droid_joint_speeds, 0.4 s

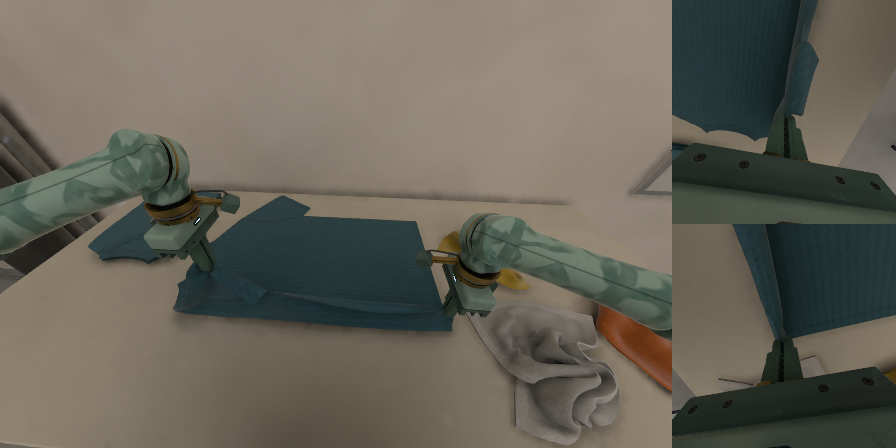R joints 77 47 -76 113 113 -114 10, 445 -201 891, -1 0 -100, 100 3 0, 3. L joints 84 64 -66 120 135 -128 12, 423 297 999, 0 -1 -100, -100 -3 0, 3. Torso joints 296. Base. Head 7 40. Camera 167 11 1341, 76 9 -64, 12 -99 0

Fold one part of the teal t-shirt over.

[0.00, 0.04, -0.03, 0.14, -0.01, 0.01, 0.08, 1.00, -0.01, 0.11, 0.00, 0.17, 0.02, 0.04, 0.04, 1.00, 0.000, 0.038, 0.003, -0.018, 0.00, 0.00]
